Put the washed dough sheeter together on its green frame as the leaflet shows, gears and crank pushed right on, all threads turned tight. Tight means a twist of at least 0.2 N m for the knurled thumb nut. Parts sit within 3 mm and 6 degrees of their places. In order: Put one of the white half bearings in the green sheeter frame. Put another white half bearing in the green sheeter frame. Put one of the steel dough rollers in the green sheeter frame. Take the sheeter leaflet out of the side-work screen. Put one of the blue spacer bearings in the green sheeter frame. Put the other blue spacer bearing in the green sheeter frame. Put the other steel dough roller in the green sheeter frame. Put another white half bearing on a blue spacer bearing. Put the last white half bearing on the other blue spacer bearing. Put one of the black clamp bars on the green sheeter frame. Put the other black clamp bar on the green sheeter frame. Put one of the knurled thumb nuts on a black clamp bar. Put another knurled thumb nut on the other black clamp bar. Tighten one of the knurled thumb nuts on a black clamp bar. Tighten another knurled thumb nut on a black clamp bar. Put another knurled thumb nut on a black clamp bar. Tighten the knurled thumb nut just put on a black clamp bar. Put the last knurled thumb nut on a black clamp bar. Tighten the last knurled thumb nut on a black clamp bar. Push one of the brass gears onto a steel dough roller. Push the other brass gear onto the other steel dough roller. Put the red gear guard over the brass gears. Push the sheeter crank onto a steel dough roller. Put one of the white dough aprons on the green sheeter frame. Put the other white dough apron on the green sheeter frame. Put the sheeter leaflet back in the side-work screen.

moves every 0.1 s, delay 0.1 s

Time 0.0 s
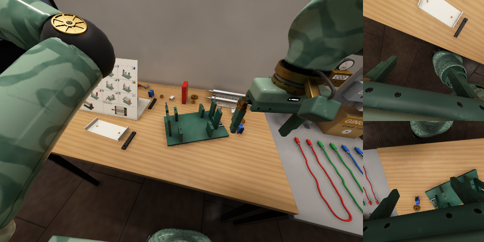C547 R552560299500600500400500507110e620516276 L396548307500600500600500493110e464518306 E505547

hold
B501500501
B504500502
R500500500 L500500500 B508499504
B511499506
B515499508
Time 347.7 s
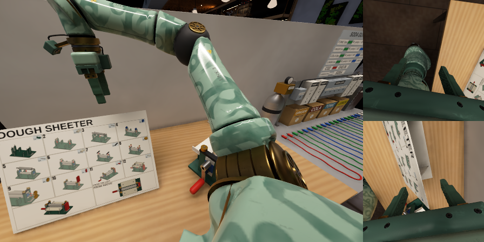C531 R434535339501600498460502592070e504500341 L425541191500600500472500596070e434512124 E433531

E452492
hold
hold
hold
hold
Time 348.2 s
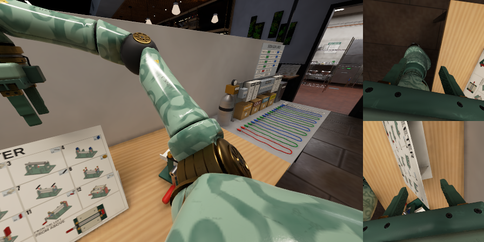C528 R412536320502600499440502580070e479501338 L436541174500600500451500587070e459513111 E420529

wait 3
B500500492
B500500478
B500500463
B500500451
R501500501 B500500440
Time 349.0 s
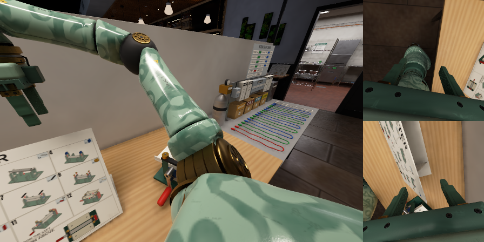C528 R412536320502600499440502580070e479501338 L436542174500600500451499587070e459513111 E420529

B500500432
B500500427
B500500425
B500500427
B500500432
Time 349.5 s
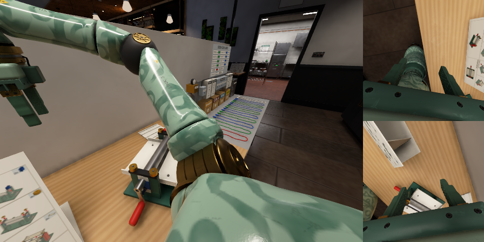C528 R412536320502600499440502580070e479501338 L436541174500600500451500587070e459513111 E420529

B500500440
B500500451
B500500464
B500500479
hold
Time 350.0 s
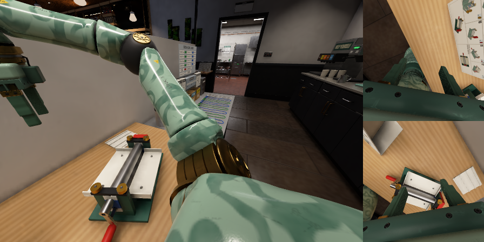C529 R412536320501600499440502580070e479501338 L436541174500600500451500587070e459513111 E420529

hold
hold
hold
hold
hold
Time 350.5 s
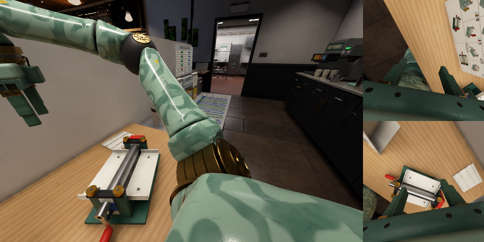C528 R412536320502600499440502580070e479501338 L436541174500600500451500587070e459513111 E420529

hold
hold
hold
hold
hold
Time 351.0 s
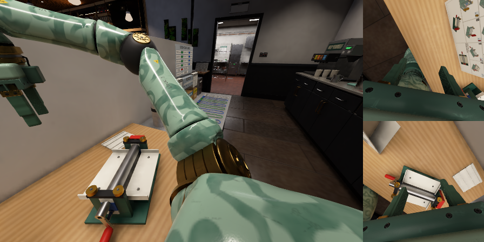C528 R412536320502600499440502580070e479501338 L436541174500600500451500587070e459513111 E420529

done
